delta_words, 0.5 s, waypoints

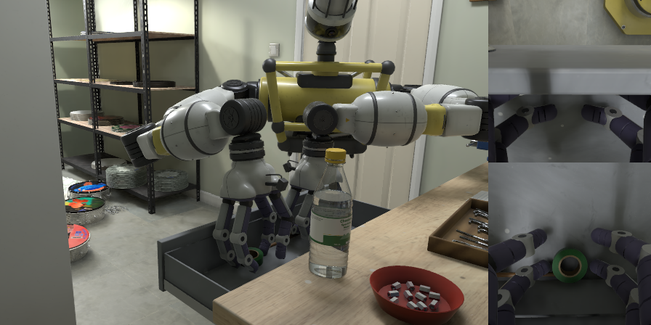R 41 457 913, 12 98 -13, -72 0 -70, 70, tips 29 -48 234, 29 47 234, -29 48 234, -29 -47 234. L 205 480 1091, 0 100 0, 72 0 69, 38, tips 29 32 210, 29 -32 210, -29 -32 211, -29 32 211. Camera 1214, 0 24 97, 100 -2 0

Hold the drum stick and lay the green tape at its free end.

R right 1 up 12 near 1 tipaway 0 open 1t500500500i500501500m500500500r500497500 L down 2 tipaway 0 open 2t500501501i500499501m500500500r500500500
